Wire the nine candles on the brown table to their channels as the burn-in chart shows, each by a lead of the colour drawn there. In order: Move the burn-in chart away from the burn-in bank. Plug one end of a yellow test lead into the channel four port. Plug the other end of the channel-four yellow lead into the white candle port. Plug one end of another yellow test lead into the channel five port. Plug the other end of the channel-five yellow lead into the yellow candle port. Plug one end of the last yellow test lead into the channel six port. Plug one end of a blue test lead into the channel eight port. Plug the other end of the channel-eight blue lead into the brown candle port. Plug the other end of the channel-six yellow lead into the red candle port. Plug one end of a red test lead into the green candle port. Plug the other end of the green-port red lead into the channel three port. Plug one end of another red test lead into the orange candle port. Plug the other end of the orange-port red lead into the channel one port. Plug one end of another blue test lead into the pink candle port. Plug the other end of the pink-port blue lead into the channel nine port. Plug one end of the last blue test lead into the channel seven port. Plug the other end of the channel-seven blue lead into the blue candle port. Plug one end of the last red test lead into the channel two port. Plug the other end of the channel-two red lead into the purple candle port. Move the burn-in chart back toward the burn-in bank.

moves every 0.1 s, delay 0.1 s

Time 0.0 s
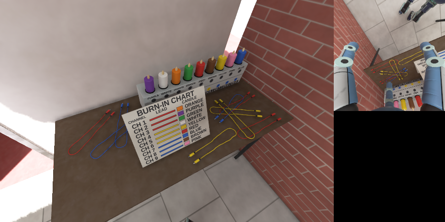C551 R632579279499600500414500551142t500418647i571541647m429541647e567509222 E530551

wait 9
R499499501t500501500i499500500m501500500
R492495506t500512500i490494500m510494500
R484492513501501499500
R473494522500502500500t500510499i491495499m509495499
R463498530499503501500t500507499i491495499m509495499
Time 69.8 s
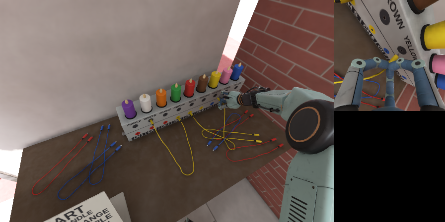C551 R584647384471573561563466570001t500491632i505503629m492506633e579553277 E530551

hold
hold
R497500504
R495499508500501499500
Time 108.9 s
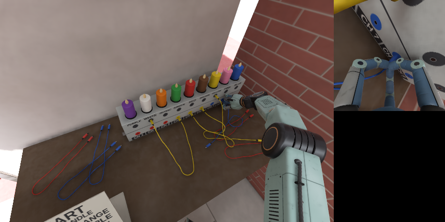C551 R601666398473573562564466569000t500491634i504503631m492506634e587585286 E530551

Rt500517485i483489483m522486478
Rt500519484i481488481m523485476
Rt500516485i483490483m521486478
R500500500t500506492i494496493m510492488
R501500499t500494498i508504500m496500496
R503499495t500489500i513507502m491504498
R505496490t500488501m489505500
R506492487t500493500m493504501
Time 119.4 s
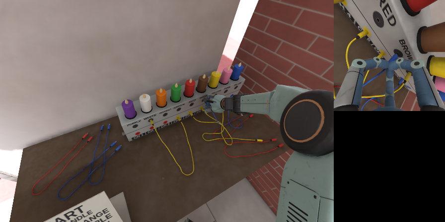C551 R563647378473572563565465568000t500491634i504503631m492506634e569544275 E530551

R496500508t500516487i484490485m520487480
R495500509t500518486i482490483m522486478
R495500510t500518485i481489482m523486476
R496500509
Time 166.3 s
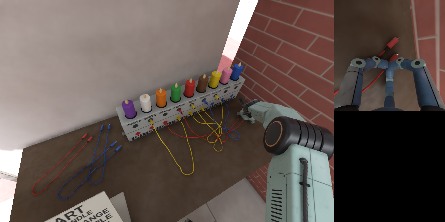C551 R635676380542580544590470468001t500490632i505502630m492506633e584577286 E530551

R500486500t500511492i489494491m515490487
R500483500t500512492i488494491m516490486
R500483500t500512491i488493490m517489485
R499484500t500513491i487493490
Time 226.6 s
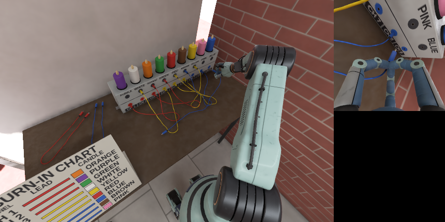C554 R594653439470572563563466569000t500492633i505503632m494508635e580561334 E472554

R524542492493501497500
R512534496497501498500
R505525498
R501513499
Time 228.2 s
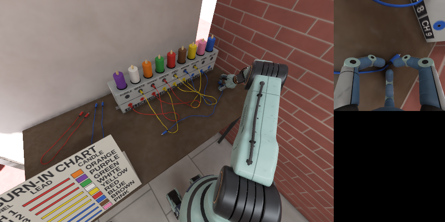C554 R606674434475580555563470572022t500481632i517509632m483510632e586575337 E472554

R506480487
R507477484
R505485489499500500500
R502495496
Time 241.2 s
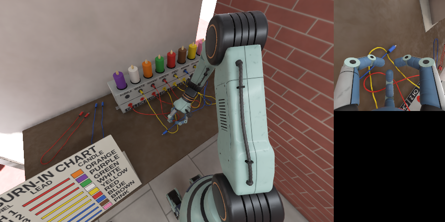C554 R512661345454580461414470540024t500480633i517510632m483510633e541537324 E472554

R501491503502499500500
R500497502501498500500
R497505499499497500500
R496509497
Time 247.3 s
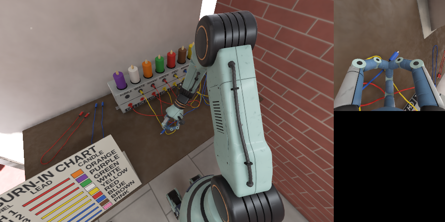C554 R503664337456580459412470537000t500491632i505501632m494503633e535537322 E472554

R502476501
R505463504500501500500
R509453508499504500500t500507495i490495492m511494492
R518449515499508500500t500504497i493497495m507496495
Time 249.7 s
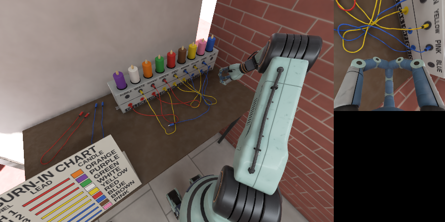C554 R593646418457580542532471590000t500490633i506502632m493503633e582551328 E472554

R534541532501518499500
R526543525501513500500
R517543518501509500500
R509535510
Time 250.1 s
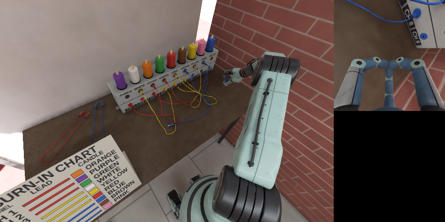C554 R607663432468580551553471579000t500490633i506502632m493503633e589571334 E472554

R503526505
R500514502
hold
hold
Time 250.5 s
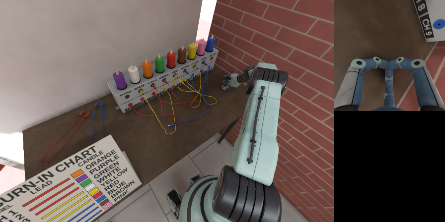C554 R610674435470580552556470577000t500490633i506502632m493503633e590581336 E472554

R500501500
Rm502499498
Rt500498499i501501499m499501498
R500501500t500493500i508505500m492504499
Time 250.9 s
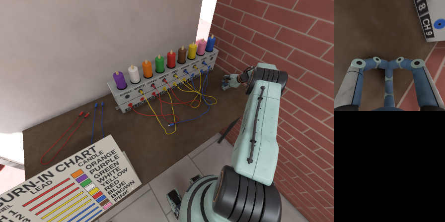C554 R610674435470580553556470577000t500490633i506502632m493503633e590582336 E472554

Rt500490500i512507500m489506500
Ri511506501m490506501
R500499499i506504501
R501497497m498502500
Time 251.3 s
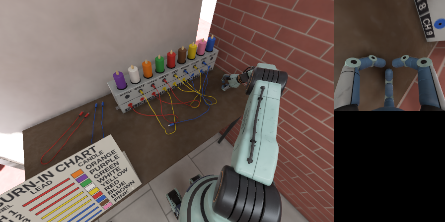C554 R610674435470580553556470577020t500481632i516508632m484508632e590582336 E472554

R503492494
R505487491
R508480487m501500500
R509477485i499500500
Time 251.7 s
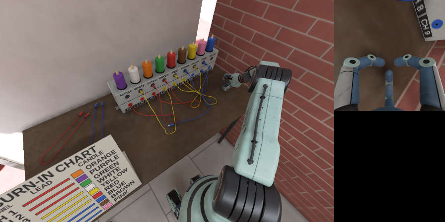C554 R611671432470580553556470577025t500480632i518510633m482510632e591577335 E472554

R505484490
hold
R500500500
hold
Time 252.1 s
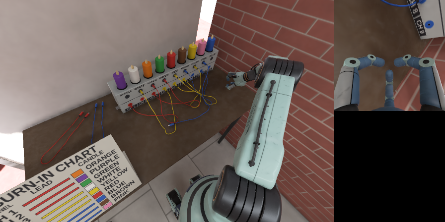C554 R614664428470580553556470577024t500480632i517510632m482510632e591570333 E472554

R500498499
R497490497500499500500
R491481493500496500500
R480477484500491500500
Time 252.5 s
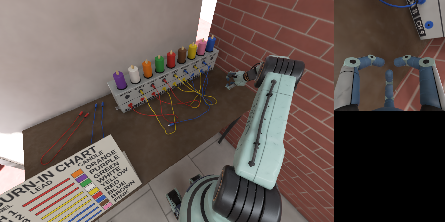C554 R613663428470580553556470577024t500480632i517510632m482510632e591568332 E472554

R471477475499485500500
R463480469499481500500
R458485465500478500500
R456490464500477500500
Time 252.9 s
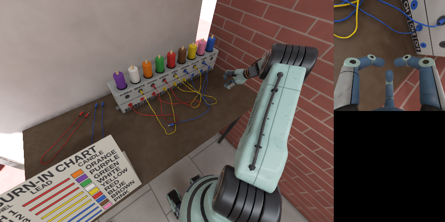C554 R601653418461580546539470587024t500480632i517510632m483510632e586555328 E472554

R454492463499476500500
R454495463499476500500
R454497462499476500500
R454500463499477501500
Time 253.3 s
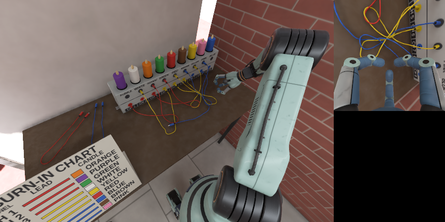C554 R581650401448580531508469595024t500480632i517510632m483510632e579545325 E472554

R453502463499477501500
R453504463499477500500
R453505462499477500500
R453506463499477500500
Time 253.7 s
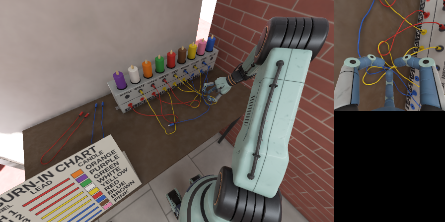C554 R561650385441580512477469592024t500480632i517510632m483510632e570538323 E472554

R454508463499477500500
R454511464499477500500
R454513465499478500500
R459514468499481500500
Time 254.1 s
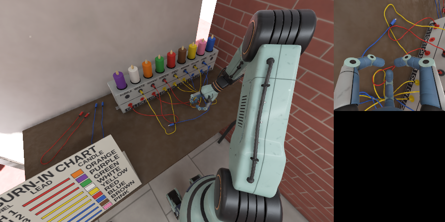C554 R541653368441580492448470580024t500480632i517510632m483510632e560536322 E472554

R466514473500486501500
R475513481500491501500
R483511488499495500500
R491507495
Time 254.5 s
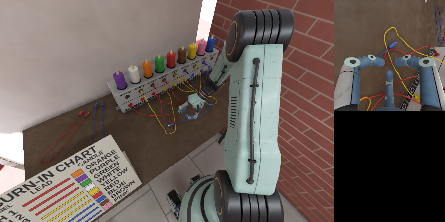C554 R526659356444580479431469566024t500480632i517510632m483510632e552536324 E472554

hold
hold
hold
R501495500503504502500
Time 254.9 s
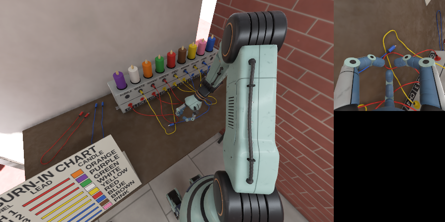C554 R524661355444580477430470565024t500480632i517510632m483510632e551537324 E472554

R501491499507508503500
R501490498510513503500
R501492498513517503500
R502494498515520500500
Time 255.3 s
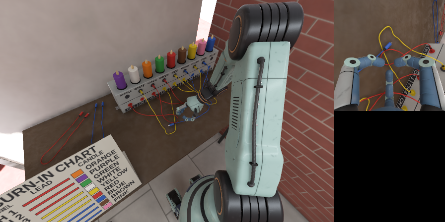C554 R524658355439579495442460571024t500480632i517510632m483510632e552532320 E472554

R502495498516520495500
R501496498516517489500
R500497498514513486500
R500497499511510484500
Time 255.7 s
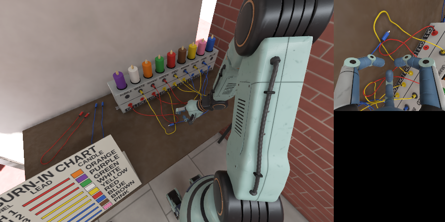C554 R525656355451582529456448573024t500480632i517510632m483510632e549524310 E472554

R500497500508509482500
R501498500503508482500
R501498500499508482500
R500499501492509482500
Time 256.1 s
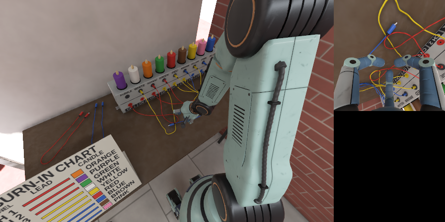C554 R527655355477588541452453574024t500480632i517510632m483510632e541518302 E472554

R500499502485511482500
R501500504481515486500
R502501504481518492500
R501503503483517499500
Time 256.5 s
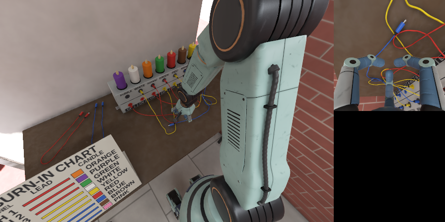C554 R528656355504598521460482590024t500480632i517510632m483510632e535518300 E472554

R502505502486514504500
R502508502490510506500
R502510501493506505500
hold
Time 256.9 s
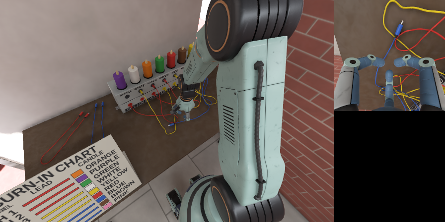C554 R528658355501600502477499597024t500480632i517510632m483510632e535522306 E472554

R500502501
hold
hold
R501509500500499500500
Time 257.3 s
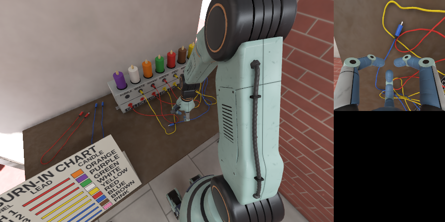C554 R528659355500600500478500598024t500480632i517510632m483510632e536524308 E472554

R500520500500497500500
R500527501500495500500
R500530501500495500500
R500527501500496500500
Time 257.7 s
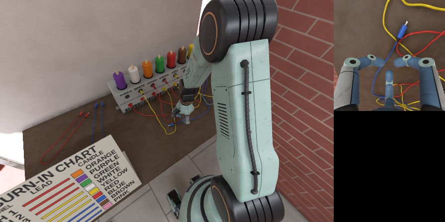C554 R528668355500600500473500596024t500480632i517510632m483510632e535528313 E472554

R499521501500496500500
R500514500
R500510500
R500506500
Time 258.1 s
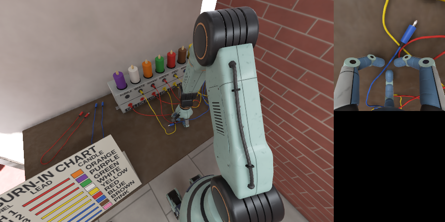C554 R528677355500600499469501595024t500480632i517510632m483510632e533535320 E472554

hold
hold
Rt500504501i496498501m504498501
hold
Rt500504500i496498500m504498500
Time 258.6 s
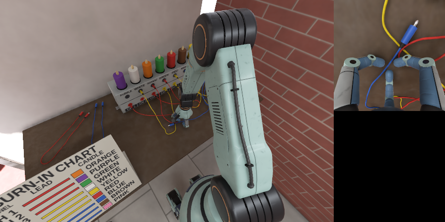C554 R528677356500600500469500595022t500481632i517509632m483510632e533535321 E472554

Rt500504500i495498500m504497500
Rt500504500m504497500
Rt500504500i496498500m504498500
Rt500504500i496498500m504498500
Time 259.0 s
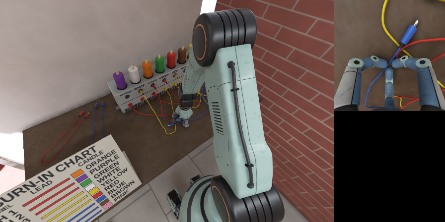C554 R528677356500600500469500595011t500487632i512507632m488506632e533535321 E472554

Rt500504500i496498500m504498500
Rt500504500i496498500m504498500
Rt500504500i496498500m504498500
Rt500505500i498499500m505497500
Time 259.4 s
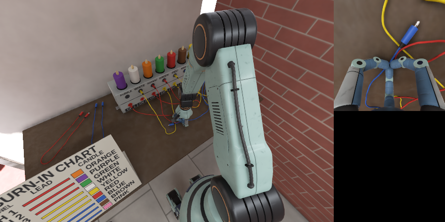C554 R528677356500600500469500595003t500491633i509505633m492505633e533535321 E472554

Rt500505500i500500499m501500500
Rt500504497i494496496m506496496
Rt500511491i485491488m515491487
Rt500516486i478487479m522486478
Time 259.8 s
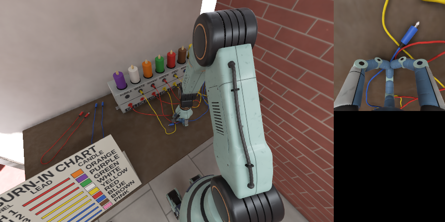C554 R528677356500600500469500595002t500493634i509506633m492505634e533535320 E472554

Rt500518484i477487477m523486476
Rt500517485i478487478
hold
R500500500
R500498500
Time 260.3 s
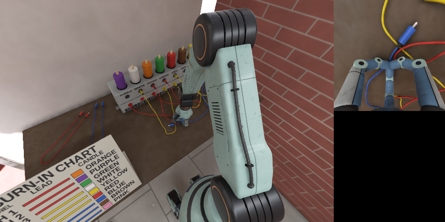C554 R528677356500600500469500595000t500494633i508504632m493504633e533535320 E472554

R500495499
R500491499
R500487500
R500484500
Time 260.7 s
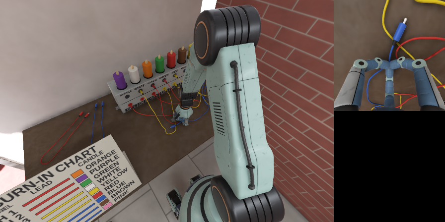C554 R528674356500600500469500595000t500494633i507504632m493504633e533534319 E472554

R500482500
R501480500
R501476500
R500473500
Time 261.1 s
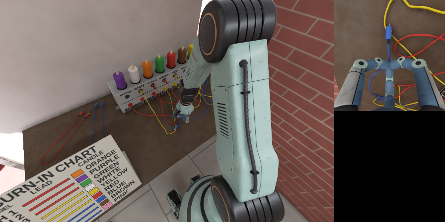C554 R528666356500600500469500595000t500494633i508504632m493504633e535529314 E472554

R500479500
R500490500
hold
hold
